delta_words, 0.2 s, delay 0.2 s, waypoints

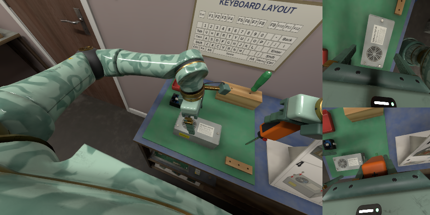R 324 300 156, 11 94 32, 94 1 -34, 42. L 128 396 226, 28 95 -12, -39 0 -92, 110. Base. Camera 1348, 0 83 56, 100 0 0

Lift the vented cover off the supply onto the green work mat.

R away 1 tipaway 0 close 10 L right 9 down 20 tipaway 0 B500500501
